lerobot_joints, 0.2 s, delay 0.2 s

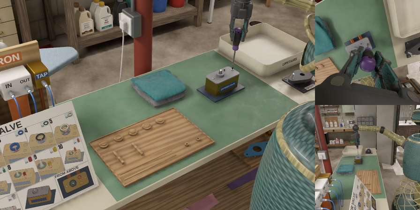R joints 121 62 74 95 106 100 75, 726 -439 258, -2 1 -100, -68 -73 0, 31. Torso joints 522. Base. Camera -243 816 1043, 61 -52 -60, -63 -77 3
{"j1.pos": 120.5, "j2.pos": 61.9, "j3.pos": 73.6, "j4.pos": 95.0, "j5.pos": 106.1, "j6.pos": 100.0, "j7.pos": 75.2, "grip.pos": 28, "t1.pos": 521.8, "forward.pos": 0.0, "left.pos": 0.0, "turn_left.pos": 0.0}

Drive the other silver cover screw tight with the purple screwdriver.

{"j1.pos": 123.4, "j2.pos": 62.4, "j3.pos": 69.3, "j4.pos": 95.8, "j5.pos": 107.3, "j6.pos": 97.0, "j7.pos": 123.0, "grip.pos": 20, "t1.pos": 520.3, "forward.pos": 0.0, "left.pos": 0.0, "turn_left.pos": 0.0}
